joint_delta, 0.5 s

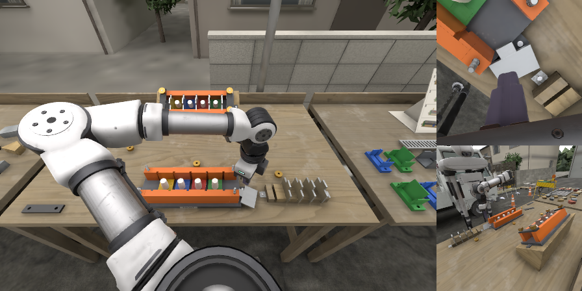R joints -54 109 85 135 73 80 -137, 560 -91 104, 0 0 -100, 84 -55 0, 0. Torso joints 597. Base. Head 0 45. Camera 251 0 572, 71 0 -71, 0 -100 0

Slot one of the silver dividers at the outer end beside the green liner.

R512510538505518468359572 B500500500
